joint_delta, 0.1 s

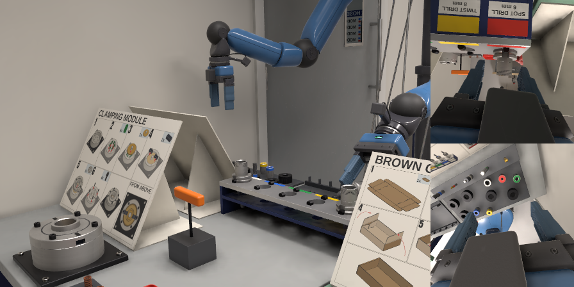R joints 3 28 83 0 -111 -3, 591 -246 240, 0 0 -100, 0 -100 0, 94. L joints 21 1 84 11 -32 159, 591 387 136, 79 19 -58, -16 98 10, 59. Torso joints 784. Base. Camera 1239 1097 427, -41 -89 -21, -90 43 -5

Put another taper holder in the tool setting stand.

R500500499500500500500 L477456568459454340500 B500500500
